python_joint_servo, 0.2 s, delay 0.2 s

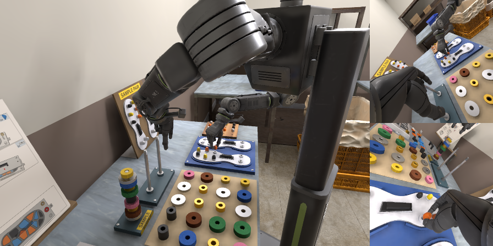R joints 7 26 -56 110 32 -57 -20, 297 16 59, 0 0 -100, 26 96 0, 5, tips 13 27 104, 13 52 105, 6 37 54, -8 35 48, -18 34 44. L joints 72 113 -105 133 108 -36 -59, 263 342 238, 0 0 -100, -54 84 0, 38, tips 13 -5 104, 12 -73 105, 5 -36 63, -9 -33 55, -18 -33 50. Torso joints 875. Base. Camera -195 779 572, 61 -69 -40, -76 -65 -3
right.servo_j([0.124, 0.461, -0.978, 1.928, 0.558, -0.988, -0.342])
right.gripper.move(0.005)
right.move_thumb(0.013, 0.027, 0.104)
right.move_index(0.013, 0.052, 0.105)
right.move_middle(0.006, 0.037, 0.054)
right.move_ring(-0.008, 0.035, 0.048)
right.move_little(-0.018, 0.034, 0.044)
left.servo_j([1.264, 1.980, -1.837, 2.323, 1.886, -0.630, -1.024])
left.gripper.move(0.038)
left.move_thumb(0.013, -0.005, 0.104)
left.move_index(0.012, -0.073, 0.105)
left.move_middle(0.005, -0.036, 0.063)
left.move_ring(-0.009, -0.033, 0.055)
left.move_little(-0.018, -0.033, 0.050)
torso.move(0.875)
base.move(0.000, 0.000, 0.000)

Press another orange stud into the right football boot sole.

right.servo_j([0.122, 0.455, -0.983, 1.909, 0.555, -0.972, -0.350])
right.gripper.move(0.000)
right.move_thumb(0.013, 0.032, 0.103)
right.move_index(0.014, 0.047, 0.104)
right.move_middle(0.006, 0.037, 0.055)
right.move_ring(-0.008, 0.036, 0.049)
left.servo_j([1.264, 1.980, -1.838, 2.322, 1.888, -0.630, -1.027])
left.gripper.move(0.037)
left.move_thumb(0.012, -0.004, 0.104)
left.move_index(0.012, -0.074, 0.105)
